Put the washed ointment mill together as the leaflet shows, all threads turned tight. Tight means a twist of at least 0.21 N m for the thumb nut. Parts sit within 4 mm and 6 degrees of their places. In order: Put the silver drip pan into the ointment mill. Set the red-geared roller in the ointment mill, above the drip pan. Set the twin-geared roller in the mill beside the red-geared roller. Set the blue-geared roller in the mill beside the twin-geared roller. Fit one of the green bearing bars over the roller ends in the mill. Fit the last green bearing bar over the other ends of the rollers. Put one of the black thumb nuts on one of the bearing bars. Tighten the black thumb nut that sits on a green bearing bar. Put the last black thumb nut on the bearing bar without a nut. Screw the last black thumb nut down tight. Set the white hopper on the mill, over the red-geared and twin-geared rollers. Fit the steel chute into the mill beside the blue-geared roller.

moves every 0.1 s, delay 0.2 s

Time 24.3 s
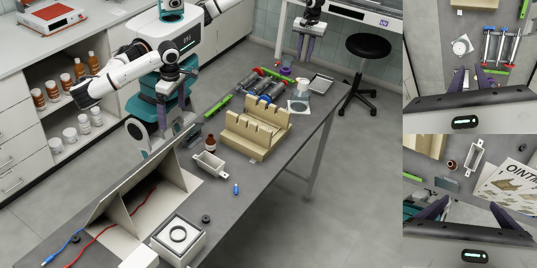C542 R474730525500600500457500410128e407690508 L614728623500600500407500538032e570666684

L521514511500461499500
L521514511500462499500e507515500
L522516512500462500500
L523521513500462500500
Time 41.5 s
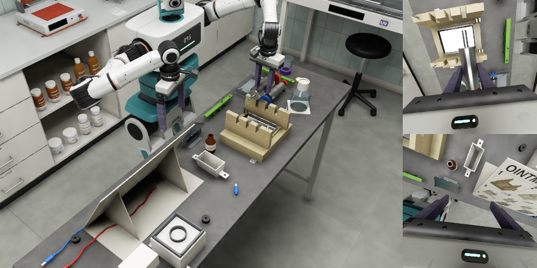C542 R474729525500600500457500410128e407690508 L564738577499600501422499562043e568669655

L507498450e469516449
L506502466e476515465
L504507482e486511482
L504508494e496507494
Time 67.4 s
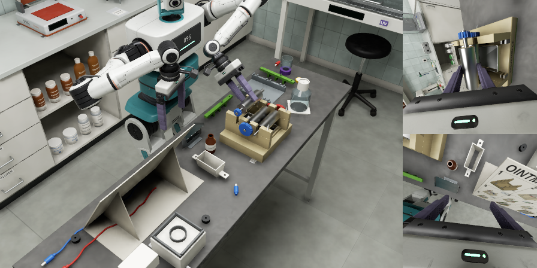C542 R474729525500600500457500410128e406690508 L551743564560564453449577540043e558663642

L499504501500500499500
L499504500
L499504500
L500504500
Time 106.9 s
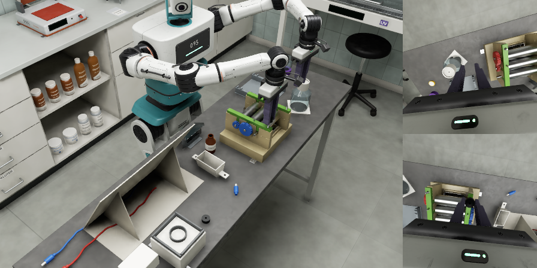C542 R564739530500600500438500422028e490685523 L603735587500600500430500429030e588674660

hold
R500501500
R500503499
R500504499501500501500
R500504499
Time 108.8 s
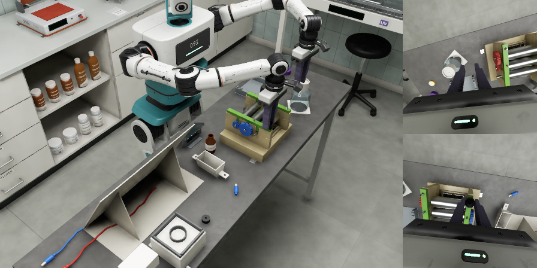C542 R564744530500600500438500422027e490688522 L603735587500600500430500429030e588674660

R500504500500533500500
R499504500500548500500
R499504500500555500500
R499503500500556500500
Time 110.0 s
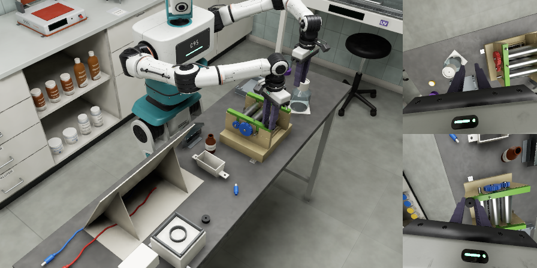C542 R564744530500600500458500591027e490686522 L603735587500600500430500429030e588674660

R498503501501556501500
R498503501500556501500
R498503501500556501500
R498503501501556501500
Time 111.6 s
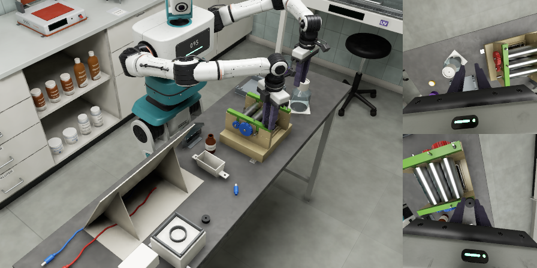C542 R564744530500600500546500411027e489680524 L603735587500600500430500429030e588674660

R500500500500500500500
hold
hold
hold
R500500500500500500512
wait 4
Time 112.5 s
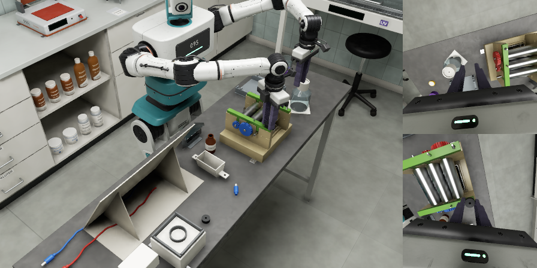C542 R564744530500600500546500411038e489680524 L603735587500600500430500429030e588674660

hold
R500500500500497500500
R500500501500491500500
R499499501500479500500
R499499501500463501500
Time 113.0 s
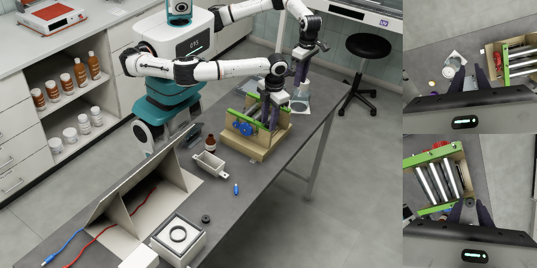C542 R564744530500600500549500413039e489680524 L603735587500600500430500429030e588674660

R500500500500453501500
R501501500501449500500
R500501500501448500500
R500500499500447500500
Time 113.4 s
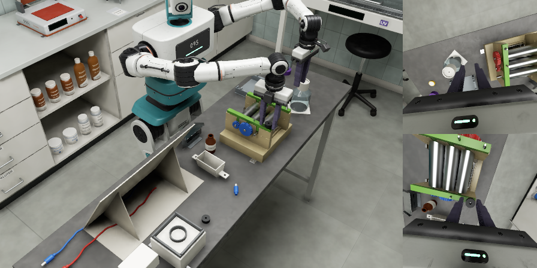C542 R563744530499600500588501453039e489681524 L603735587500600500430500429030e588674660

R500499500500447499500
R500500500500448499500
R500500500500448500500
R500500500500448500500
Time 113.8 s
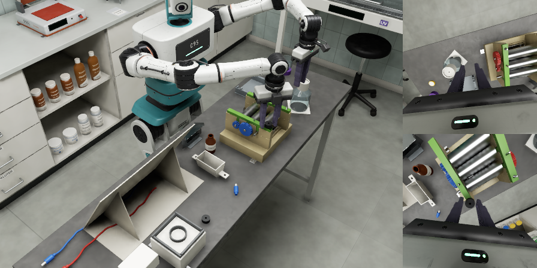C542 R563744530500600501595500530039e489683523 L603735587500600500430500429030e588674660

R500500500500448500500
R500500500500448500500
R500500500500447500500
R500500500500447500500
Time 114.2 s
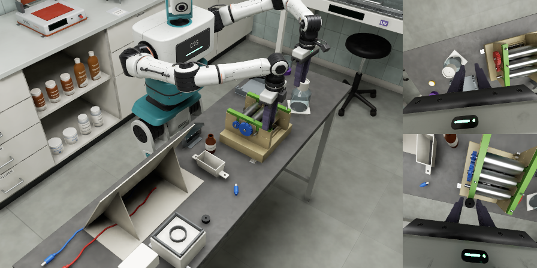C542 R563744530499600500546500589039e489684523 L603735587500600500430500429030e588674660

R500501500500448500500
R500501500500448500500
R500500500500448500500
R500499500500448500500
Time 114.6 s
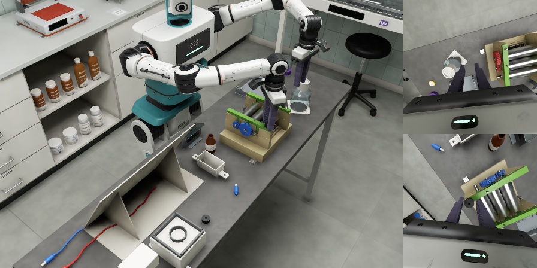C542 R563744530500600500470500595039e490686523 L603735587500600500430500429030e588674660

R500500500501448500500
R500500500501448500500
R500500500500447500500
R500500500500447500500
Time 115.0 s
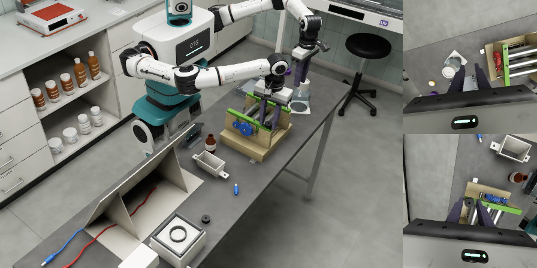C542 R563744530500600501411500546039e490687522 L603735587500600500430500429030e588674660

R500500500500448500500
R500500500500448500500
R500500500500448500500
R500500500500448500500
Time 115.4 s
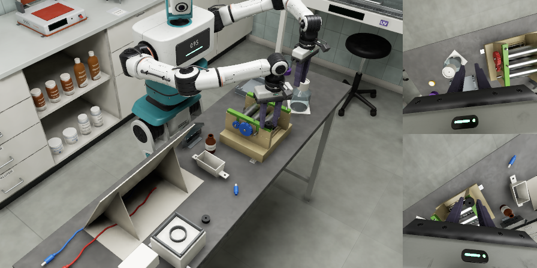C542 R563744530500600500405500469039e490688522 L603735587500600500430500429030e588674660

R500500500500448500500
R500500500500447500500
R500500500500455500500
R500500500500476500500
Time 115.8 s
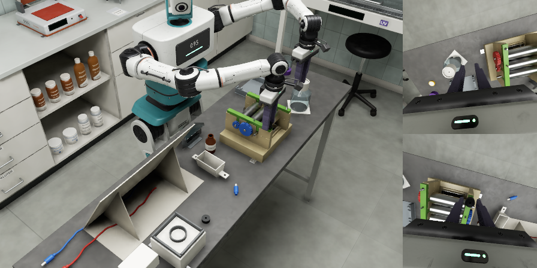C542 R563744530500600501455500411039e490689522 L603735587500600500430500429030e588674660

hold
hold
R500500500500500500461
hold
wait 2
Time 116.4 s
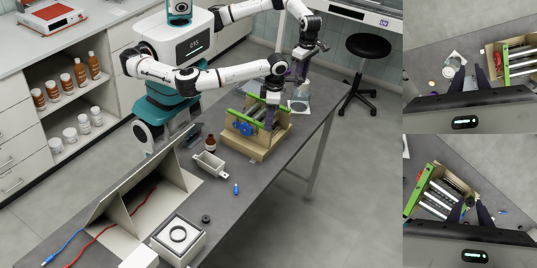C542 R563744530500600500485500401039e490689522 L603735587500600500430500429030e588674660

hold
hold
R500501501500503500500
R500501501500510500500
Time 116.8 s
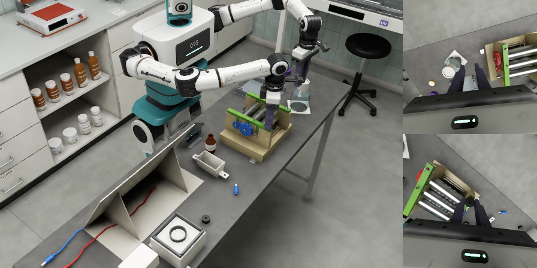C542 R563744530500600500485500401028e490689522 L603735587500600500430500429030e588674660

R500501501500522500500
R500501501500537500500
R500501501500548500500
R500501500500552500500
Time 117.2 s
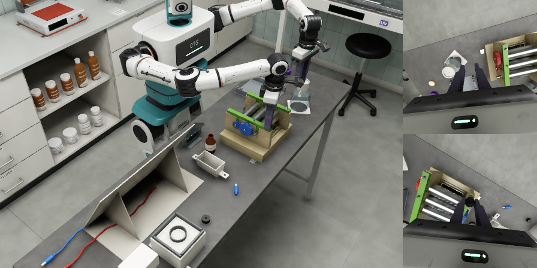C542 R563744530500600500461500408028e490689522 L603735587500600500430500429030e588674660

R500501500500552500500
R500501500500552500500
R500501500500553500500e499495500
R499501500500553500500
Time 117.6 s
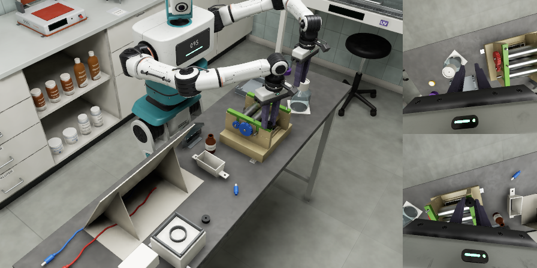C542 R564744530500600501408500461028e490688522 L603735587500600500430500429030e588674660

R499501500500553500500
R499501500500553501500
R499501500500553501500
R498501500500553500500
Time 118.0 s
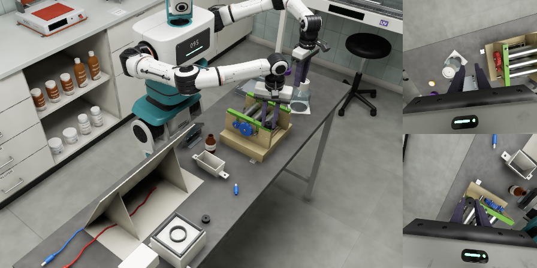C542 R564744530500600500408500538028e489687522 L603735587500600500430500429030e588674660

R498501500500552501500
R498501500500552501500
R498501500500553501500
R498501501500553501500
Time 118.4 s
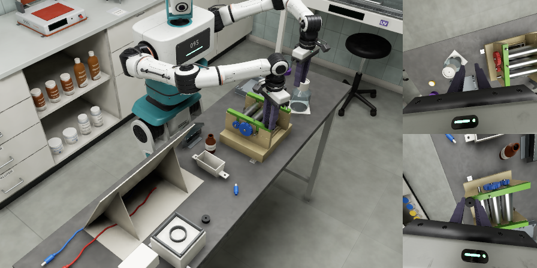C542 R564744530500600500462500593028e490686522 L603735587500600500430500429030e588674660

R498501501500553501500
R498501501501553500500
R498501501500552500500
R498501502501552501500
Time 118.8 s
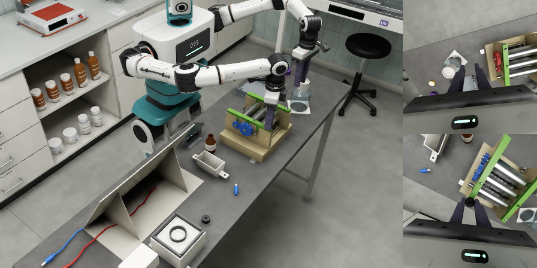C542 R564744530500600500540500592028e490685523 L603735587500600500430500429030e588674660

R498501502501553501500
R498501502500553501500
R498501502501552500500e499495500
R498501502501552500500
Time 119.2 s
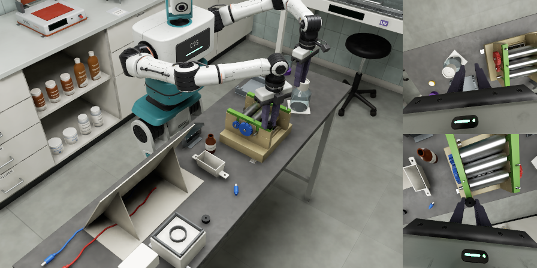C542 R564744530500600500593500536028e489684523 L603735587500600500430500429030e588674660

R499501502500553501500
R499501502500553501500
R499500502501552500500
R499500502501552500500
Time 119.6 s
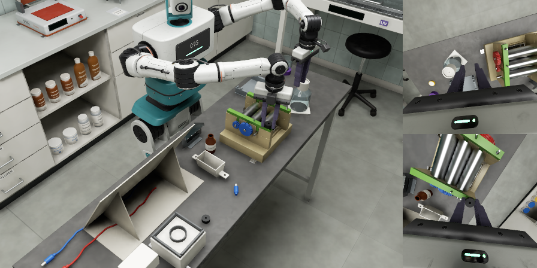C542 R564744530500600500591500458028e489682523 L603735587500600500430500429030e588674660

R500500502500544500500
R500500502500524500500
hold
R500500501501501500500
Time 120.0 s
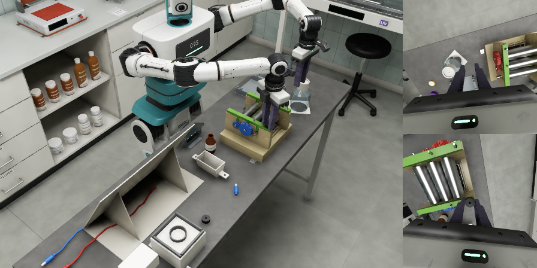C542 R563744530500600500544500410028e489681524 L603735587500600500430500429030e588674660

hold
hold
R500500502500499500511
hold
hold
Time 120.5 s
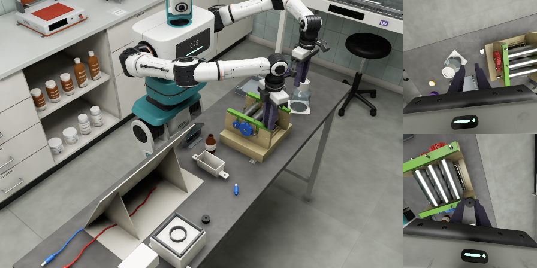C542 R563744530500600500542500409028e489680524 L603735587500600500430500429030e588674660

hold
hold
hold
R500500499500492500500
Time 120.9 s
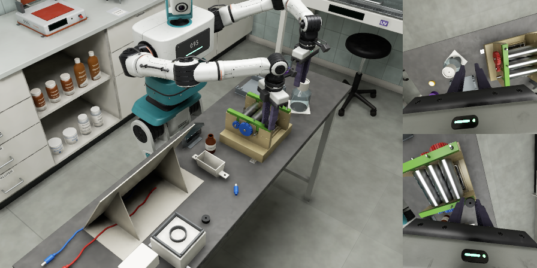C542 R563744530500600500542500409039e489680524 L603735587500600500430500429030e588674660

R500500499500471500500
R500500499500453500500
R500500500500447500500
R500500500500446500500
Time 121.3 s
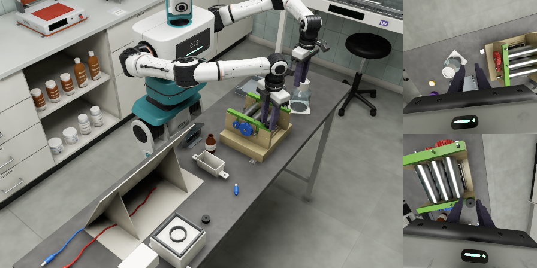C542 R563744530500600500559500419039e489681523 L603735587500600500430500429030e588674660

R500500500500446500500
R500500499500446500500
R500500500500446500500
R500500500500446500500
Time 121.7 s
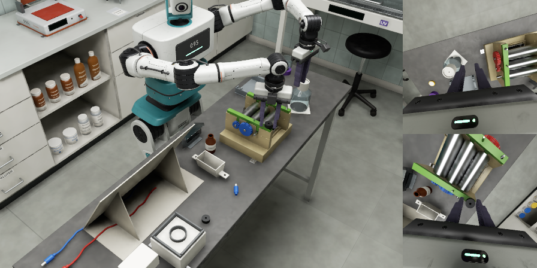C542 R563744530500600500599500487039e489683523 L603735587500600500430500429030e588674660

R500500500500446500500
R500500500500446500500
R500501500500446500500
R500500500500446500500
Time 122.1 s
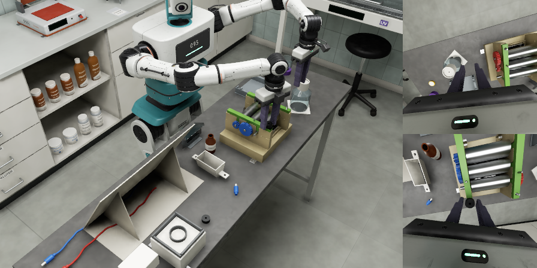C542 R563744530500600500578500563039e489684523 L603735587500600500430500429030e588674660

R500500500500446500500
R500500500500446500500
R500500500500446500500
R500500500500446500500
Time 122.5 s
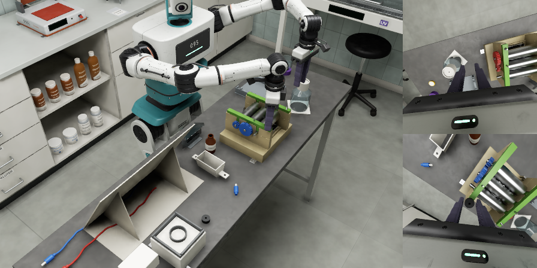C542 R563744530500600500508500600039e489686522 L603735587500600500430500429030e588674660

R500500500500446500500
R500500500500446500500
R500500500500446500500
R500500500500446500500
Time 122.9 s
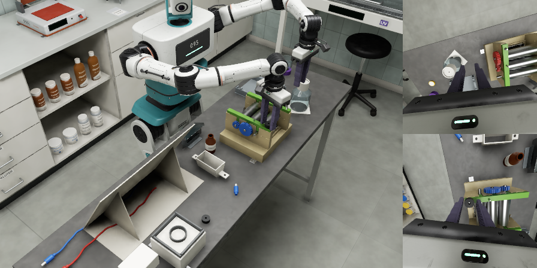C542 R563744530500600500433500574039e489687522 L603735587500600500430500429030e588674660

R500500500500446501500
R500500500500446501500
R500500501500446500500
R500500500500446500500
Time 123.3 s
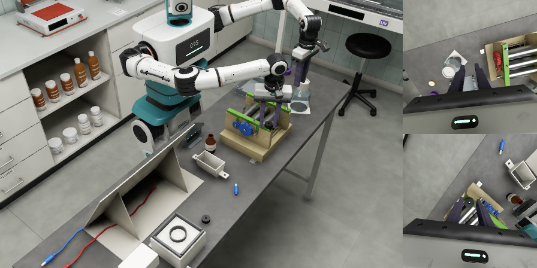C542 R563744530500600500400500502039e490688522 L603735587500600500430500429030e588674660

R500500499500446500500
R500500500500446500500
R500500500500446500500
R500500500500454500500
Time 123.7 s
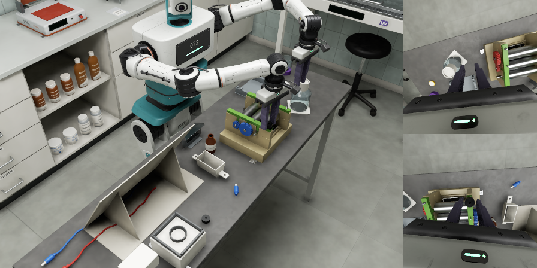C542 R563744530500600500430500429039e490689522 L603735587500600500430500429030e588674660

R500500500500475500500
R500500500500492500500
hold
R500500500500501500461
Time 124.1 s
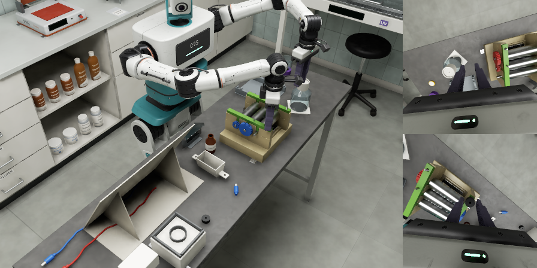C542 R563744530500600500485500401039e490689522 L603735587500600500430500429030e588674660

hold
R500500500500500500500
hold
hold
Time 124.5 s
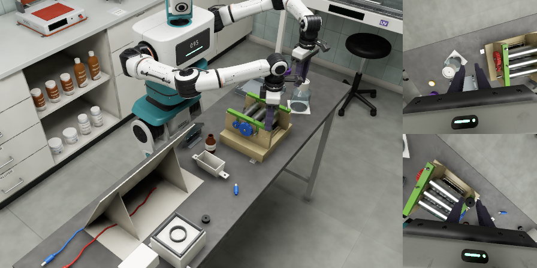C542 R563744530500600500486500401039e490689522 L603735587500600500430500429030e588674660

hold
hold
hold
hold
hold
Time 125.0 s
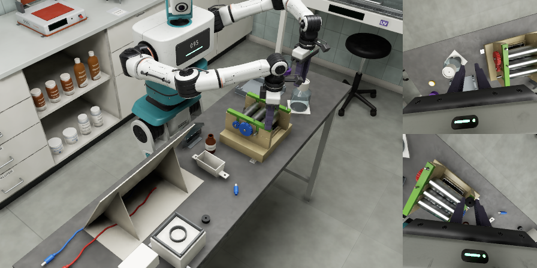C542 R563744530500600500486500401028e490689522 L603735587500600500430500429030e588674660

R500501501500503500500
R500501501500510500500
R500501501500521500500
R500501501500537500500
R500501501500548500500
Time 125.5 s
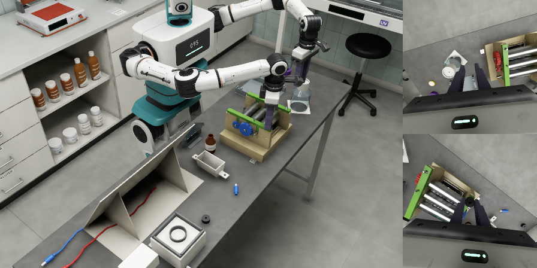C542 R563744530500600500475500403027e490689522 L603735587500600500430500429030e588674660

R500501500500552500500
R500501500500552500500e501495501
R500501500500553500500
R500501500500553500500
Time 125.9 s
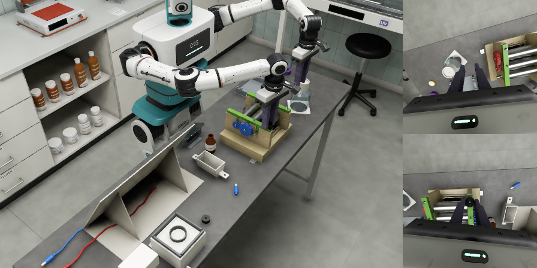C542 R563744530500600500418500443027e490689522 L603735587500600500430500429030e588674660

R499501500500553500500
R499501500500553500500
R499501500500553500500
R499501500500552500500
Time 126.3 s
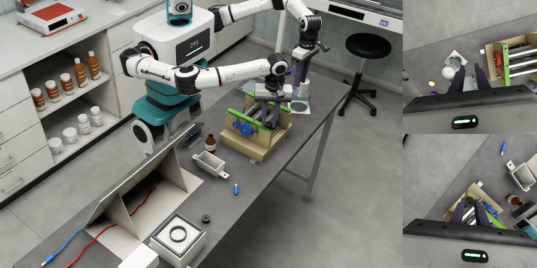C542 R564744530500600500402500518027e490687522 L603735587500600500430500429030e588674660

R498501500500552500500
R498501500500553500500
R498501500500553500500
R498501500500553500500
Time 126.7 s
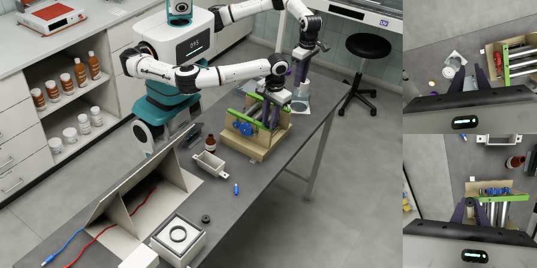C542 R564744530500600500444500583028e490686522 L603735587500600500430500429030e588674660

R497501501500553501500
R497501501501553501500
R497501501501552501500
R497501501501552501500
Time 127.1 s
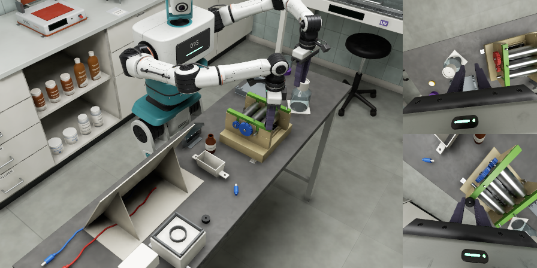C542 R564744530500600500520500598027e489686522 L603735587500600500430500429030e588674660

R497501502501553500500
R498501502501553500500
R498501502501552501500e500494502
R498501502501552501500
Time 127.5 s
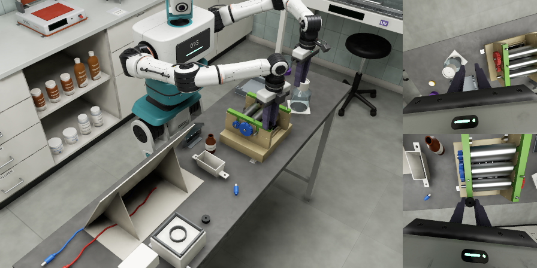C542 R564744530501600500584500554028e489685522 L603735587500600500430500429030e588674660

R498501502501553501500
R499501502501553500500
R499501502500552500500
R499501502500552500500
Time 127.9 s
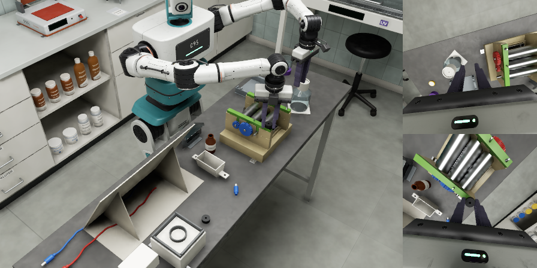C542 R564744530500600500598500479027e489682523 L603735587500600500430500429030e588674660

R499501502501553500500
R500501502501545500500
R500500502500524500500
hold
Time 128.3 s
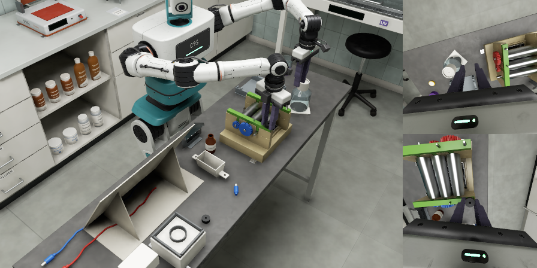C542 R563744530500600500554500416027e489681523 L603735587500600500430500429030e588674660

hold
hold
R500500502501500500511
hold
hold
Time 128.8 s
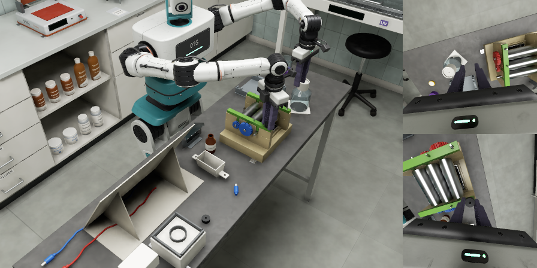C542 R563744530500600500543500410027e489680523 L603735587500600500430500429030e588674660

hold
hold
hold
R500500499500491500500
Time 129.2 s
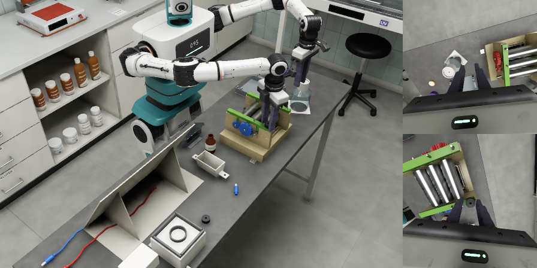C542 R563744530500600500543500410038e489680523 L603735587500600500430500429030e588674660

R500500499500470500500
R500500500500453500500
R500500500500447500500
R500500499500446500500
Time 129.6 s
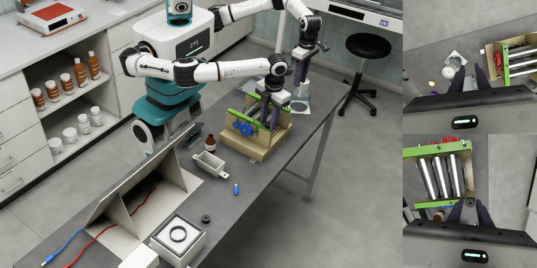C542 R563744530500600501568501426038e489681523 L603735587500600500430500429030e588674660

R500500500500446500500
R500500500500446500500
R500500500500446499500
R500500500500446499500
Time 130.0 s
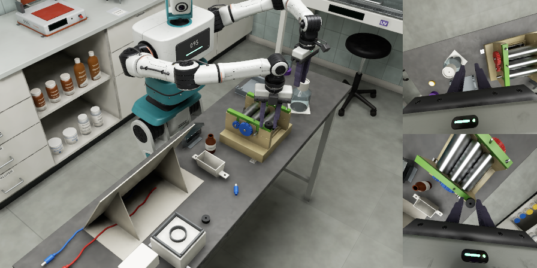C542 R563744530499600501600501498038e489683523 L603735587500600500430500429030e588674660

R500500500500446500500
R501500500500446500500
R500501500500446500500
R500500500500446500500
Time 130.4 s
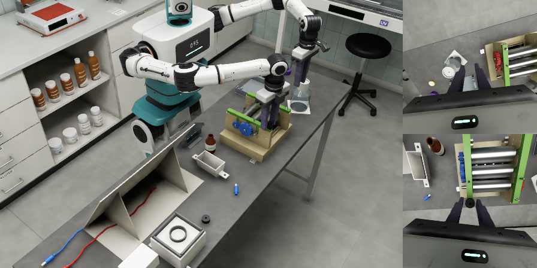C542 R563744530500600500570500571038e489684522 L603735587500600500430500429030e588674660

R500500500500446500500
R500500500500446500500
R500500500500446500500
R500500500500446500500
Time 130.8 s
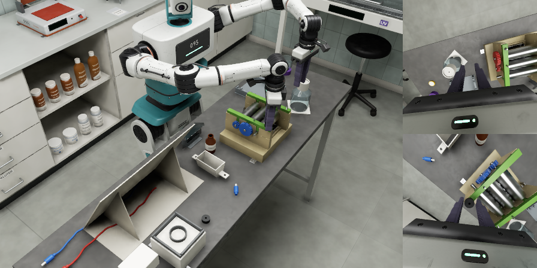C542 R563745530500600500496500600038e489686522 L603735587500600500430500429030e588674660

R500500500500446500500
R500500500500447500500
R500500500500447500500
R500500500500446500500
